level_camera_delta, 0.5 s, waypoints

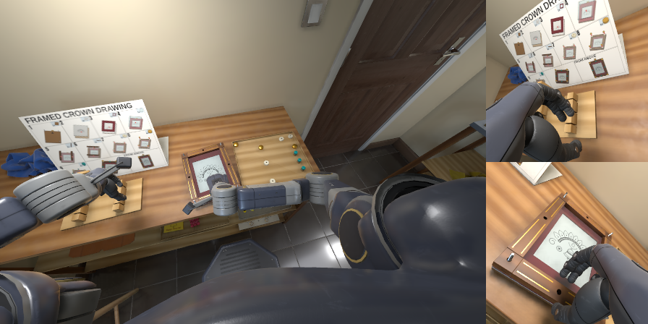R -106 618 248, -1 100 1, -38 -1 93, 38, tips 15 20 125, 24 73 125, 6 73 126, -10 41 64, -22 40 58. L -378 466 192, 0 100 0, 68 0 -73, 35, tips 15 -22 124, 24 -71 125, 7 -72 125, -10 -40 66, -21 -39 60. Base. Head -13 57. Camera 1467, 0 84 54, 100 0 0

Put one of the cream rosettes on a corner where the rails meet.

R500456500500500500501t500500500i500499500m500500500r500499502l501499502 L500500500500500500501t500500500i500500500m500499500l500500499 B500500500 E500500
